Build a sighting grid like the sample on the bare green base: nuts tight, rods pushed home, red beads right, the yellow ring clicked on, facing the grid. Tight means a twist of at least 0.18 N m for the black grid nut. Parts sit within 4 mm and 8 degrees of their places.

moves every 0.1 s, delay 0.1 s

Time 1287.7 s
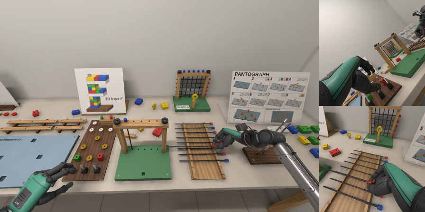C540 R568634341448585491502512599001t515536624i516559626m506545563r490543556l478542551e600596237 L427620300534566567469575442036t519484626i521433626m504433625r491467568l480467562e441594185 E500535

R496498499
R496499500
R496499500
R496499500
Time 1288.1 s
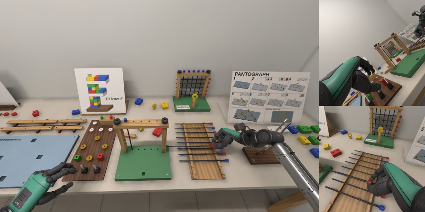C540 R566633341448585491502512599001t515536624i516559626m506545563r490543556l478542551e600596237 L427620300534566567469575442036t519484626i521433626m504433625r491467568l480467562e441594185 E500535

R496499500
R497500500
hold
hold
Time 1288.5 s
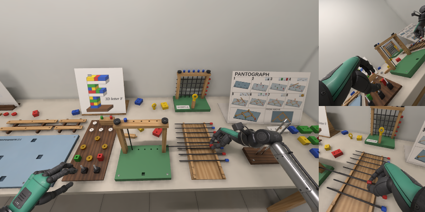C540 R565633341448585491502512599001t515536624i516559626m506545563r490543556l478542551e599596237 L427620300534566567469575442036t519484626i521433626m504433625r491467568l480467562e441594185 E500535

hold
R492501500500500501500
R483502501
R471502501500499502500
R462501501 L500500500
